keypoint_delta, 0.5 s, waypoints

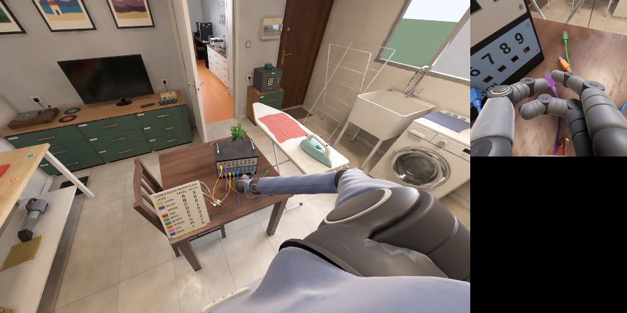R 123 950 749, 34 65 68, 79 20 -58, 0, tips 0 -12 167, 15 14 177, -15 -25 119. Base. Camera 1737, 0 69 72, 100 0 0

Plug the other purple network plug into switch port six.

R520494490447501511451502520t500510495i499485494m500500500 B500500500
